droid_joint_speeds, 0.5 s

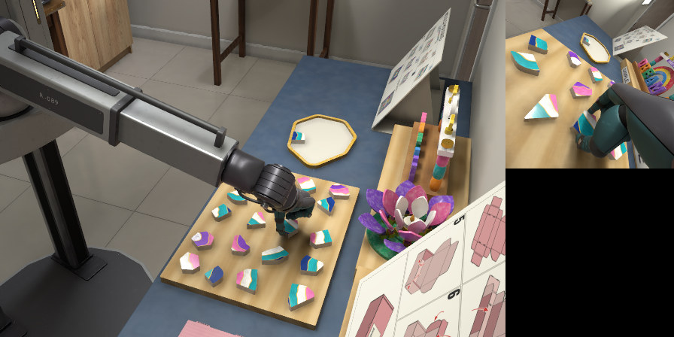R joints -12 76 209 38 -74 -92, 683 242 842, 0 -1 -100, -6 100 -1, 18, tips 15 20 122, 15 76 123, 7 32 76, -8 29 69, -16 29 60. Torso joints 709. Base. Camera 1086 -518 1682, -43 65 -62, 83 55 0

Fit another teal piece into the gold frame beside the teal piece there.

[-0.25, 0.05, -0.075, -0.05, 0.34, 0.56, 0.96, 0.000, 0.000, 0.000, 0.000, 0.000, 0.000, 0.000, 0.001, -0.006, 0.000, 0.001, -0.005, 0.000, 0.003, -0.005, 0.000, 0.000, 0.000, 0.000]
